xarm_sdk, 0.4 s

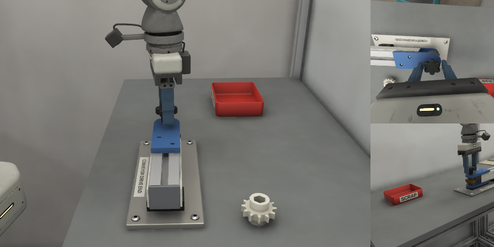R 460 252 104, 0 0 -100, -35 94 0, 48. Camera 627 -390 397, -18 88 -43, 98 20 -1
arm.set_servo_cartesian([459.9, 251.6, 103.9, -179.8, 0.2, -159.6])
arm.set_gripper_position(372)

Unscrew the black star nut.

arm.set_servo_cartesian([459.8, 251.3, 104.3, -180.3, 0.1, -213.7])
